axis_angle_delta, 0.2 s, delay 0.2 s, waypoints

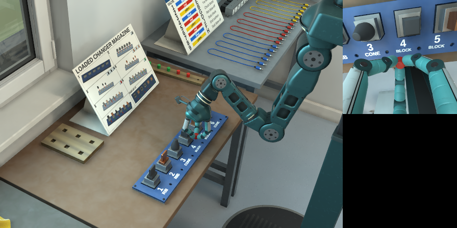R 390 134 92, 0 -1 -100, -57 -82 1, 10, tips 0 -13 151, 12 7 151, -12 7 151. Base. Camera -172 1343 1264, 38 -68 -63, -85 -52 5

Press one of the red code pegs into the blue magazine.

position: -0.8 3.4 -4.0; rotation: 0.11 0.04 0.99 6.0; gripper: 0.0; thumb: 0.0 1.2 -0.7; index: -1.7 -1.0 -1.1; middle: 1.6 -0.8 -0.9
base: 0.0 0.0 0.0
